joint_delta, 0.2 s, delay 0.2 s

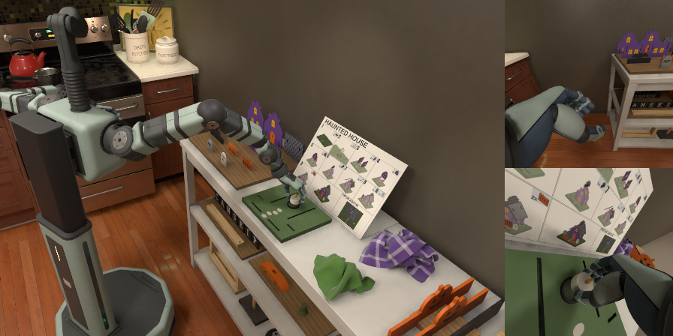R joints 141 51 -11 84 38 5 7, 437 -643 56, 5 -3 -100, 28 -96 4, 31, tips 12 22 105, 20 66 107, 2 66 106, -10 70 102. L joints 105 103 65 116 34 -19 -55, 405 330 80, 0 -70 -72, -100 0 0, 33, tips 13 -16 104, 18 -62 105, 3 -63 105, -10 -63 102. Torso joints 726. Base. Camera -637 -1173 943, 70 47 -54, 57 -82 3

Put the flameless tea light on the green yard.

R449463521480532474507485t500509498i499496500m500496500r500500500 L500500500500500500500501t500500500m500501500r500500500 B500500500
